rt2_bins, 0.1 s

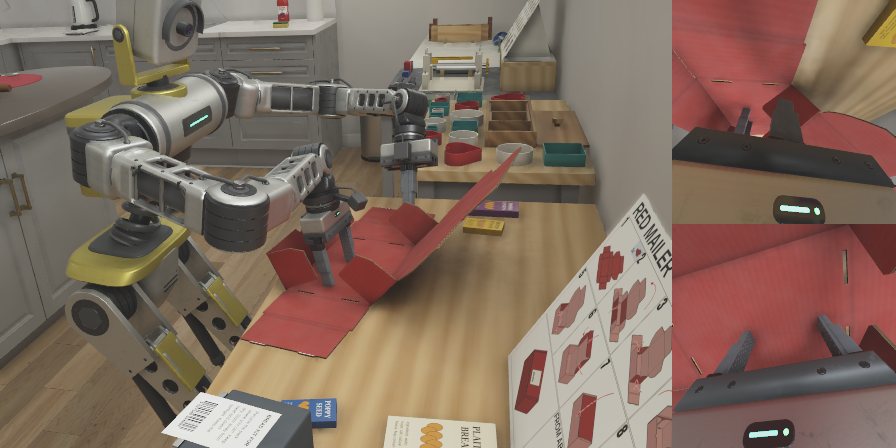R 386 -51 16, 20 -4 -98, -18 -98 0, 89. L 488 138 81, 7 -55 -83, 96 -18 20, 0. Base. Camera 678 -1076 570, -25 88 -40, 97 25 -5

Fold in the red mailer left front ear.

0 128 128 128 128 128 128 47 111 133 133 143 138 130 255 128 128 128
